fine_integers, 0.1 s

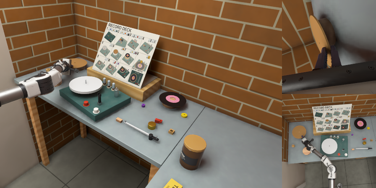R 1070 -172 44, 90 0 -43, -43 0 -90, 12. Base. Camera -321 -693 719, 85 -1 -52, 4 -100 8
107031,-17215,4359,-15244,15359,-9649,1157,0,0,0

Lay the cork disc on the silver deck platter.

107087,-17133,4651,-15232,15296,-9740,657,6,-15,-1
